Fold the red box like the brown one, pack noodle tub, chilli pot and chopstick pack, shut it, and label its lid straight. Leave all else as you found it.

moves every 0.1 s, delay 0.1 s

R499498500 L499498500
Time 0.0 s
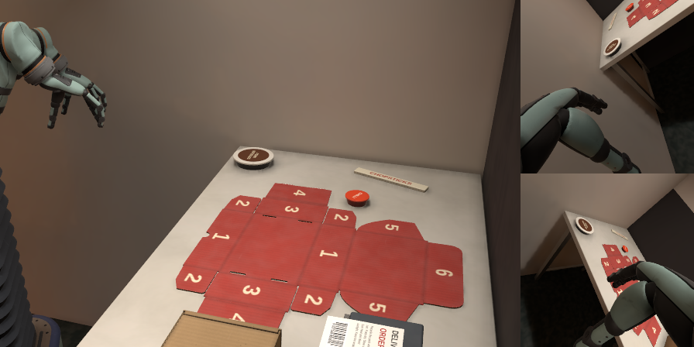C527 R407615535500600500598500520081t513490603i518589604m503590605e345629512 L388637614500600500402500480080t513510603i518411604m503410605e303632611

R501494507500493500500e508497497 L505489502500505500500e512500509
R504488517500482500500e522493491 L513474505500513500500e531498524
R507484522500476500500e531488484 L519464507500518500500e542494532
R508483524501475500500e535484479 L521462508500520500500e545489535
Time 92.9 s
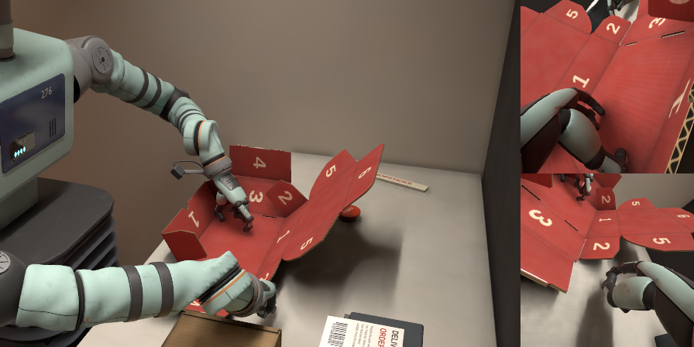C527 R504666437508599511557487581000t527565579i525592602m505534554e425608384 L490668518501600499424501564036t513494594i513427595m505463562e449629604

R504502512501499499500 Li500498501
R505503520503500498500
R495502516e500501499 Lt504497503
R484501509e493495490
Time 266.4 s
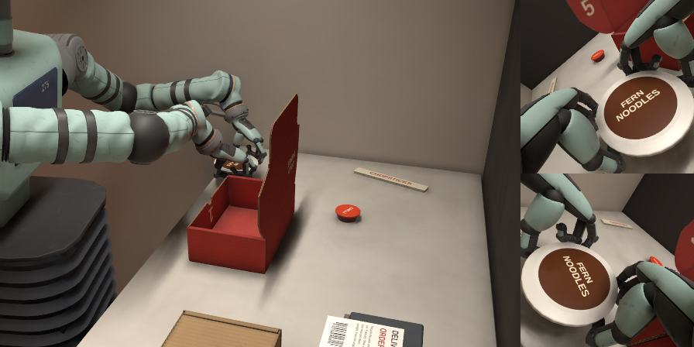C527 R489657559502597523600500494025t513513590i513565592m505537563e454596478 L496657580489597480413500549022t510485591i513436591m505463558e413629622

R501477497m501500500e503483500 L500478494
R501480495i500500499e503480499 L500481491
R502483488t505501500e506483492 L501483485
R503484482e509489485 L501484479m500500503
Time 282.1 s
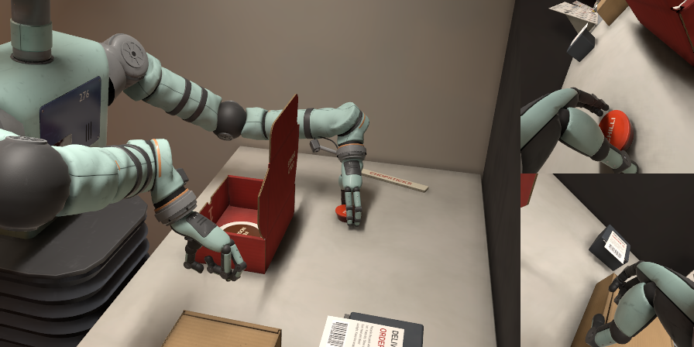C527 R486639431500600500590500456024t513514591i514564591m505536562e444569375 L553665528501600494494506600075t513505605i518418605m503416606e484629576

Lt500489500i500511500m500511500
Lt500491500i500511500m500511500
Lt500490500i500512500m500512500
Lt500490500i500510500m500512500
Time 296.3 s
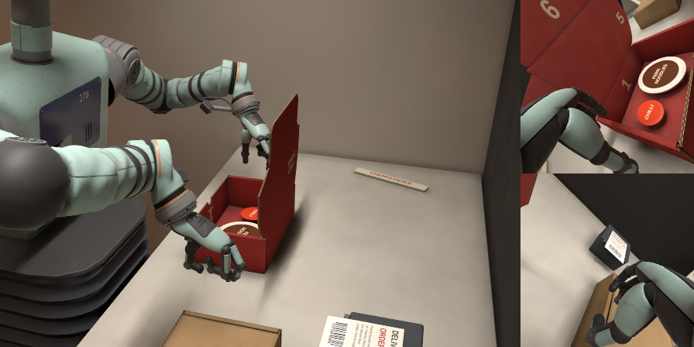C527 R486639432500600500590500456024t513514591i514564591m505536562e443569375 L505642552504599489424510565038t513498601i513431593m505464563e431626613

L519501551496469502500t500490489i500503498e481504498
L523501542496469502500t500494494i500503499e494504498
L526500534497470501500e506504497
L530500523497471500500t500498500e518505496
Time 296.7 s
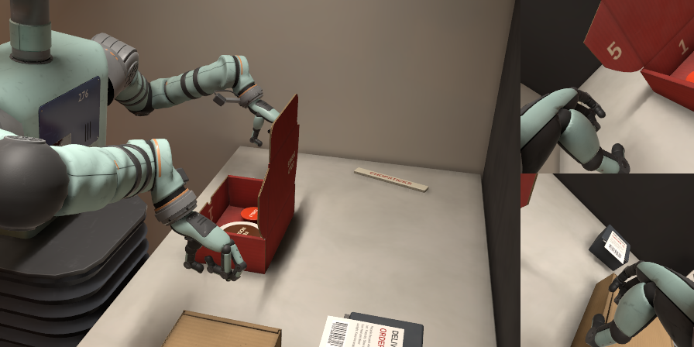C527 R486639431500600500590500456024t513514591i514564591m505536562e444569375 L514643570506599485405510529027t513489591i513435591m505464563e427628612

L534499514497472500500t500496499i500503499m500500499e528505495
L537499509497474501500t500499500i500501500e535504494
L541499507497475501500t500499500i500499501e540503491
L545499507497475500500
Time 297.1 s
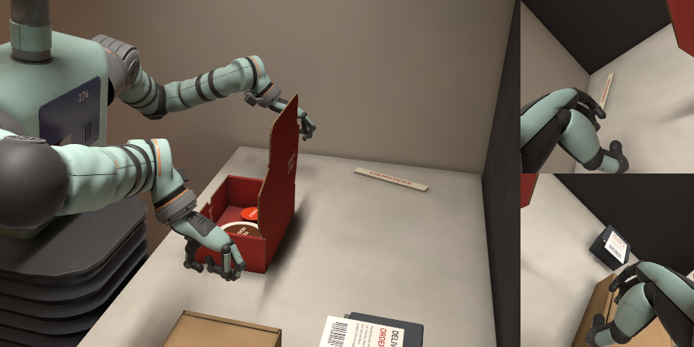C527 R486639431500600500590500456024t513514591i514564591m505536562e444569375 L530644576510598483401508488023t513486590i514437591m505464562e441630609

L547499505497475500500i500499500m500500501
L550499502497476500500
L554498501498476500500
L557498497497475500500
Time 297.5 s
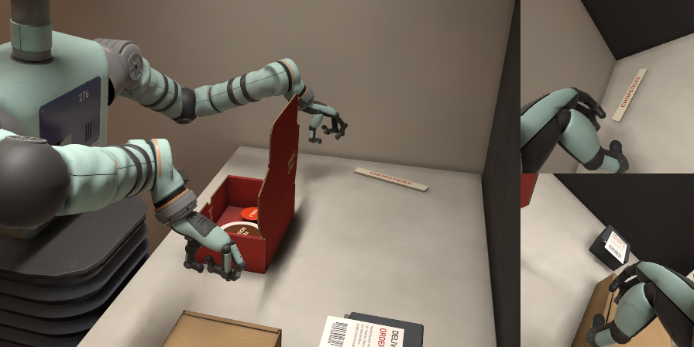C527 R486639431500600500590500456024t513514591i514564591m505536562e444569375 L552645578515597482412505452023t513486591i513435591m505464563e463629599

L560499493497475500500
L563499489497476500500
L561497486498478500500
L537496489499486499500
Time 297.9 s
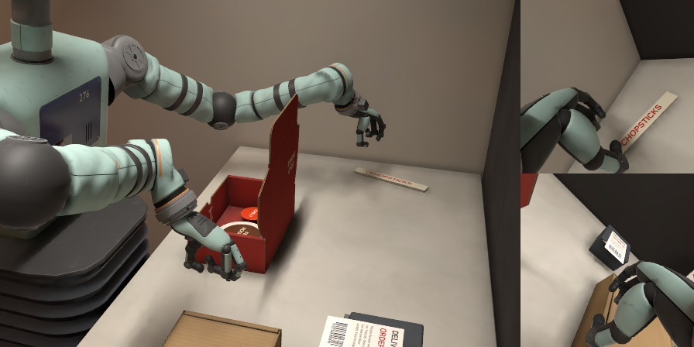C527 R486639431500600500590500456024t513514591i514564591m505536562e444569375 L583646574519597484438499421024t513486591i513435591m505464563e489622577

hold
L499496499
hold
L499501500
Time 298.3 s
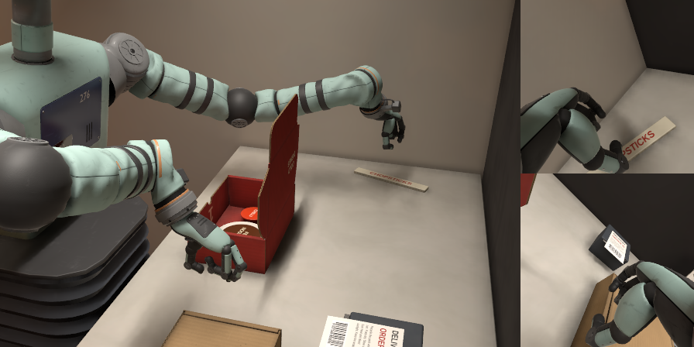C527 R486639431500600500590500456024t513514591i514564591m505536562e444569375 L586645572521597484442500419024t513486591i513435591m505464563e491620575

L500515501501500500500
L499530502
L498534503
L498532503500499499500
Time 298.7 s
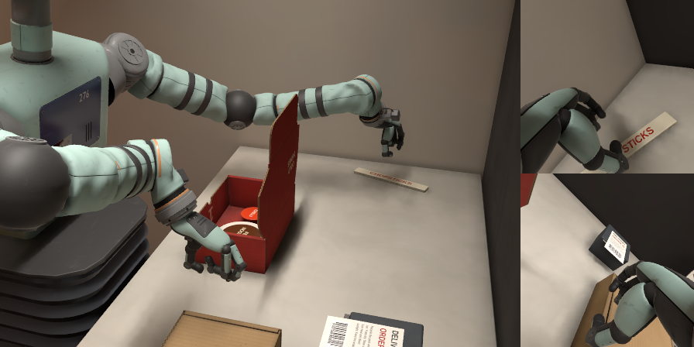C527 R486639431500600500590500456024t513514591i514564591m505536562e444569375 L586657573521597485442500419024t513486591i513435591m505464563e489623574

L498529501
L498525500
L498517500
L498511499
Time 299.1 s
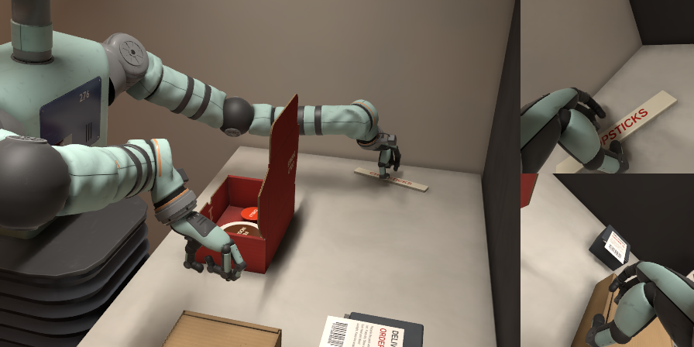C527 R486639431500600500590500456024t513514591i514564591m505536562e444569375 L586668574521597485443500418024t513486591i513435591m505464563e488626573

L499505499
hold
hold
hold
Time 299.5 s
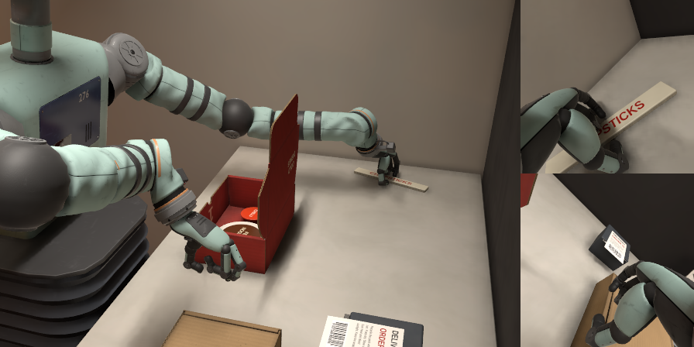C527 R486639431500600500590500456024t513514591i514564591m505536562e444569375 L586670574522597485443500418023t513486590i513435591m505464563e488626572

Lt501496500i501505500
hold
Li500505500
Lt500498500i500505500
Li500505500
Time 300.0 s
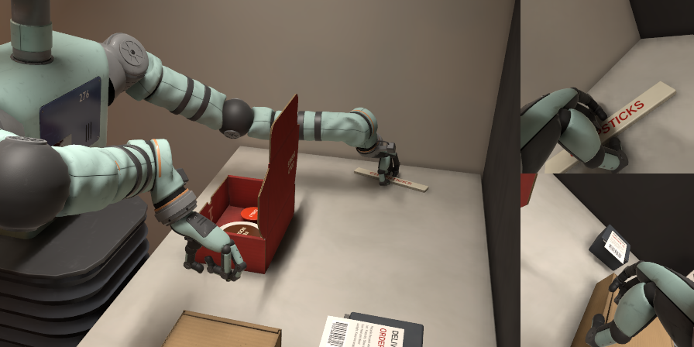C527 R486639431500600500590500456024t513514591i514564591m505536562e444569375 L586670574521597485442500418017t514482590i514442591m505464563e488626572

Lt500497500i500505500
Lt500496500i500505500
Lt500501500i500501500
Lt500499500i500502499m500500499
Lt500496499i501504498m500500497
Lt500494499i501505498
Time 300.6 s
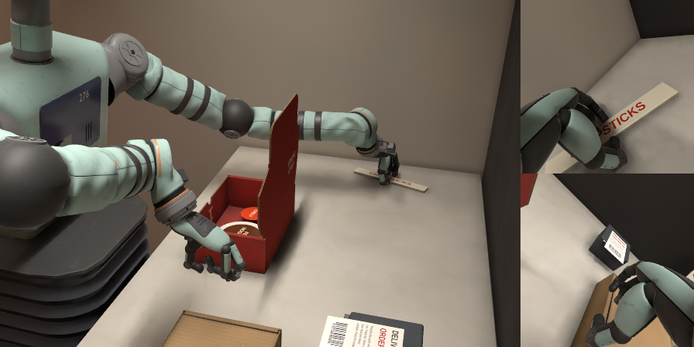C527 R486639431500600500590500456024t513514591i514564591m505536562e444569375 L586670574521597485442500418013t514480590i515445591m505464561e488626572

Lm500500497
Lt500494498i501507497m500500497
hold
Lm500500497
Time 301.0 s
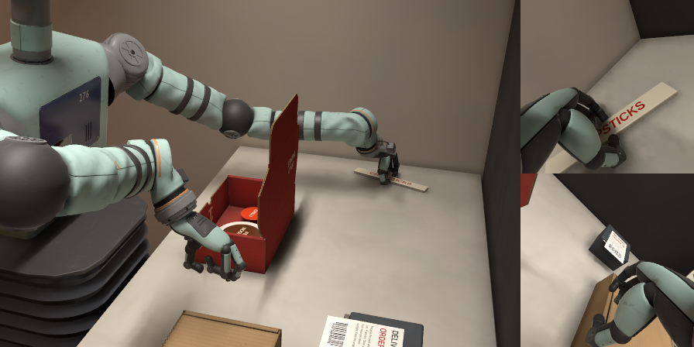C527 R486639431500600500590500456024t513514591i514564591m505536562e444569375 L586670574521597485443500418012t514479590i514445592m505463556e488626572

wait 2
Lt500496499i501507498m500500498
Lt500498499i501505498
Lm500499499
hold
Lt500497499i501506498
Li501507497m500500499
L499497500t500495498i501508497
L499492500
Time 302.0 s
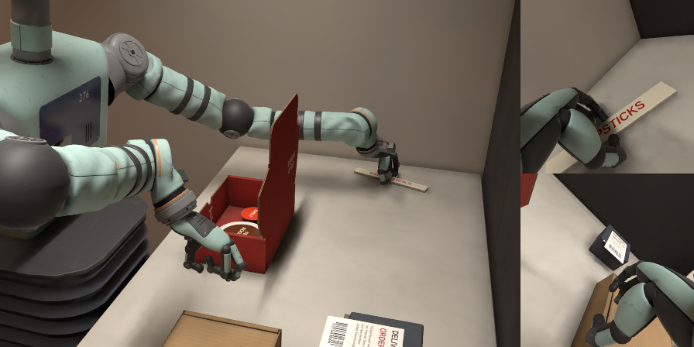C527 R486639431500600500590500456024t513514591i514564591m505536562e444569375 L586670574521597485442500418012t514479591i514445592m505463554e488626572

L498487500t500496498i501507497
L498483499t500498499i501505498
L498478499t500499499i501504499m500500501
L499473500m500500502
